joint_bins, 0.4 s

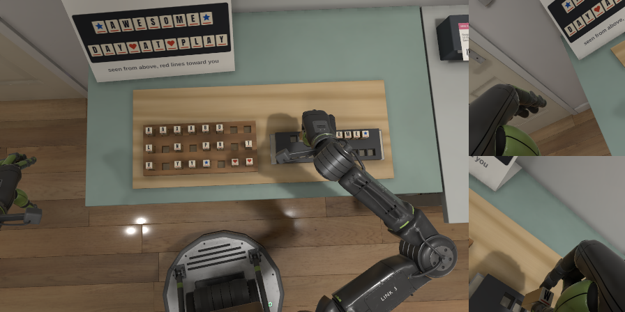R joints 86 71 -72 112 66 -80 50, 494 -345 123, 0 0 -100, 99 -17 0, 5, tips 15 31 124, 16 59 125, 6 44 63, -10 42 56, -22 41 51. L joints 95 63 -59 106 77 -96 38, 481 312 244, 0 0 -100, -100 0 0, 96, tips 15 12 123, 21 -106 124, 4 -106 125, -13 -107 122, -28 -104 102. Torso joints 291. Base. Camera 329 -125 1060, 15 -3 -99, -20 -98 -1

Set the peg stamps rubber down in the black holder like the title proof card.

112 142 124 124 123 153 118 0 128 128 128 128 128 128 128 128 128 128 128 128 128 128 128 128 128 128 128 128 128 128 255 128 128 128 128 128 128 128 128 128 128 128 128 128 128 128 128 128 128 128
